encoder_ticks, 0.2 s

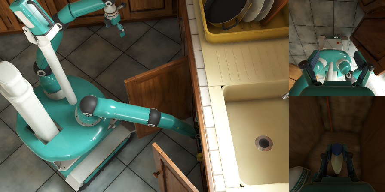R joints 58 76 43 -54 -28 28, 564 -760 350, 80 -46 -38, -50 -87 0, 28. L joints -44 39 51 -15 104 43, 436 -54 824, 0 0 -100, 0 -100 0, 96. Torso joints 157. Camera -348 -1141 2274, 34 40 -85, 67 -74 -9
2709,2917,2542,1434,1727,2367,28,1544,2493,2628,1882,3228,2533,96,157

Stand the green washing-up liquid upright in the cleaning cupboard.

2711,2936,2517,1425,1728,2378,0,1544,2492,2630,1882,3227,2533,96,157
